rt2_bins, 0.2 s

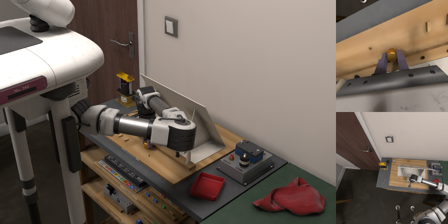R 583 15 34, 0 0 -100, 20 98 0, 26. Base. Camera -409 -1055 1018, 63 60 -50, 69 -72 0

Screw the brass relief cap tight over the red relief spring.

0 128 128 131 128 128 128 255 128 128 128
